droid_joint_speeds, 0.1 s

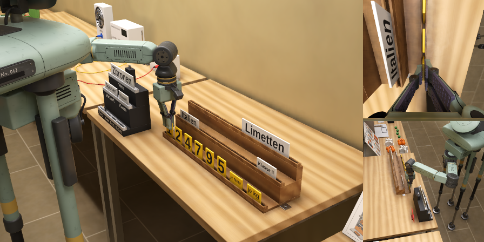R joints -53 106 81 121 72 89 44, 621 -71 868, 0 0 -100, -92 40 0, 3. Torso joints 587. Base. Camera -468 -918 1523, 73 53 -43, 57 -82 -4

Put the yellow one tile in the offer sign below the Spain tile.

[0.00, 0.07, -0.14, -0.07, -0.13, 0.09, 0.03, 1.00, 0.000, 0.000, 0.000, 0.00]
